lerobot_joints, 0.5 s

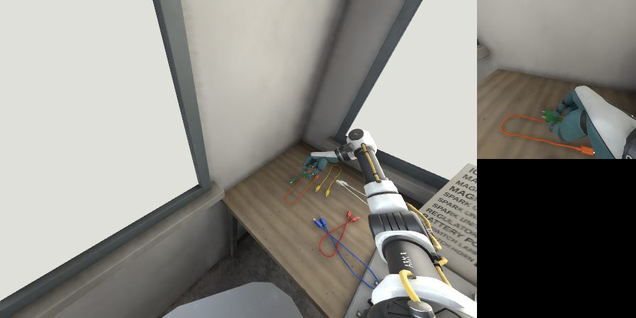R joints 36 51 68 88 -92 -21, 497 -450 70, -23 49 -84, 92 38 -3, 1, tips 15 36 124, 16 58 125, 7 45 63, -10 42 56, -22 42 51. Torso joints 306. Base. Camera 122 -28 592, 70 -19 -68, -25 -97 2
{"j1.pos": 35.5, "j2.pos": 50.7, "j3.pos": 67.7, "j4.pos": 88.4, "j5.pos": -91.7, "j6.pos": -21.3, "grip.pos": 1, "thumb_x.pos": 15.4, "thumb_y.pos": 35.6, "thumb_z.pos": 124.0, "index_x.pos": 15.9, "index_y.pos": 57.7, "index_z.pos": 125.0, "middle_x.pos": 6.9, "middle_y.pos": 45.1, "middle_z.pos": 63.2, "ring_x.pos": -9.7, "ring_y.pos": 41.9, "ring_z.pos": 56.4, "little_x.pos": -21.9, "little_y.pos": 42.0, "little_z.pos": 51.2, "t1.pos": 306.2, "forward.pos": 0.0, "left.pos": 0.0, "turn_left.pos": 0.0}

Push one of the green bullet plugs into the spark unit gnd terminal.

{"j1.pos": 52.2, "j2.pos": 52.7, "j3.pos": 63.7, "j4.pos": 85.3, "j5.pos": -99.1, "j6.pos": -13.0, "grip.pos": 0, "thumb_x.pos": 17.0, "thumb_y.pos": 45.7, "thumb_z.pos": 120.3, "index_x.pos": 17.1, "index_y.pos": 46.5, "index_z.pos": 121.0, "middle_x.pos": 6.8, "middle_y.pos": 45.0, "middle_z.pos": 63.0, "ring_x.pos": -10.7, "ring_y.pos": 42.9, "ring_z.pos": 55.5, "little_x.pos": -21.6, "little_y.pos": 42.1, "little_z.pos": 51.0, "t1.pos": 306.2, "forward.pos": -0.1, "left.pos": 0.1, "turn_left.pos": 0.0}
